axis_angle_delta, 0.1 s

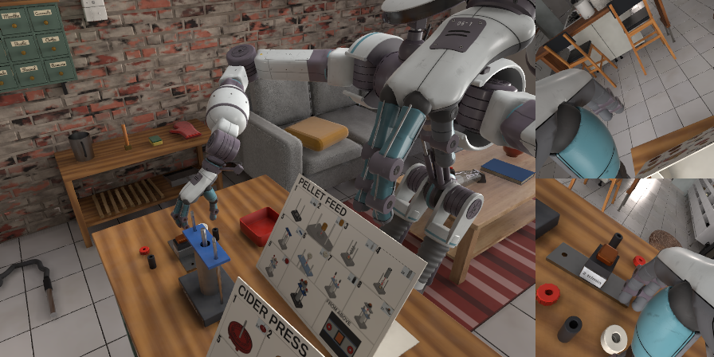R 708 -229 50, 1 0 -100, 100 6 1, 72, tips 21 12 153, 34 104 155, 9 104 154. L 679 523 577, 0 0 -100, -98 -19 0, 119, tips 21 14 152, 30 -130 154, 6 -130 154. Base. Camera 989 773 793, -40 -76 -51, -87 48 -3

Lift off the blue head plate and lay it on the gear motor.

right position: 2.3 1.5 3.3; gripper: 7.2; thumb: 0.0 -0.1 0.0; index: 0.0 0.0 0.0; middle: 0.0 0.0 0.0
left position: 0.0 0.0 0.0
base: 0.0 0.0 0.0
